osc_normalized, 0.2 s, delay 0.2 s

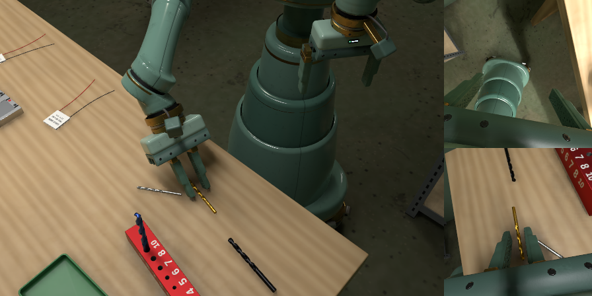R 438 -324 836, 57 29 -77, 44 -90 -1, 22. L 344 -53 966, 0 0 -100, 0 -100 0, 110. Camera 905 -358 1502, -63 11 -77, 17 99 0

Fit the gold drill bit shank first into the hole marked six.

[-0.001, 0.000, 0.000, 0.000, 0.000, 0.000, 1.00, 0.000, 0.000, 0.000, 0.000, 0.000, 0.000, -1.00]
